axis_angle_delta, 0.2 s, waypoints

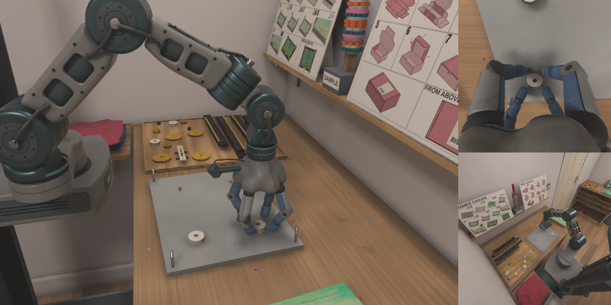R 497 -225 38, 0 0 -100, 71 71 0, 50, tips 0 -33 157, 31 0 157, 0 35 157, -34 0 157. Base. Camera 280 -845 520, 21 87 -44, 97 -24 1

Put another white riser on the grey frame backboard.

position: -0.2 1.3 3.8; rotation: 0.01 0.00 1.00 0.5; gripper: 3.2; thumb: 0.0 0.9 -0.2; index: -1.2 0.0 -0.4; middle: 0.0 -1.3 -0.4; ring: 1.2 0.0 -0.4
base: 0.0 0.0 0.0
